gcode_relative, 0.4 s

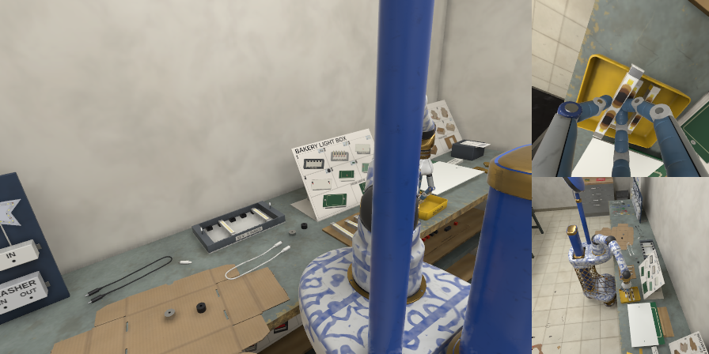R 327 -515 70, 0 1 -100, 100 -3 0, 10, tips 0 -22 147, 9 5 145, -5 5 146. Base. Camera -280 452 594, 82 -44 -36, -51 -86 -10

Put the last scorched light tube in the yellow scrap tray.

G91 G1 X-7.6 Y-18.2 Z-4.0 A0.1 B0.3 C4.1 S0.0
M100 (index) 1.3 -0.3 0.5
